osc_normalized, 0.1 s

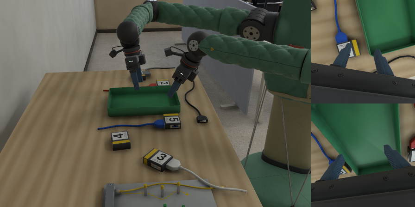R 591 -560 99, 2 21 -98, -89 -44 -12, 93. L 618 -383 121, 8 -42 -91, -99 -16 -1, 53. Camera 1557 114 643, -75 -46 -48, -52 85 0

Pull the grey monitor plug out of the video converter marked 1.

[-0.101, -0.085, 0.001, -0.026, -0.009, 0.046, -0.69, -0.088, -0.054, -0.004, -0.006, 0.009, 0.013, 0.04]
